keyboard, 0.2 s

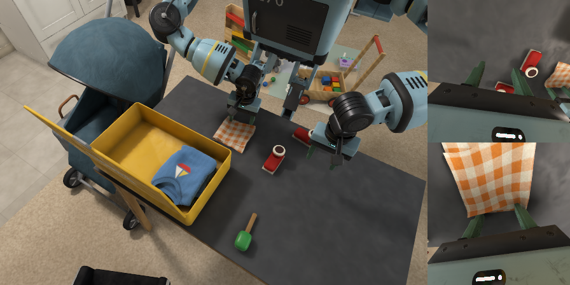R 105 791 646, -2 100 0, -93 -2 37, 66. L 312 664 396, 0 100 -1, -85 0 52, 58. Base. Camera 806, 0 82 57, 100 0 0

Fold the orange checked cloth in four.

R> a1 f1 w1 z4
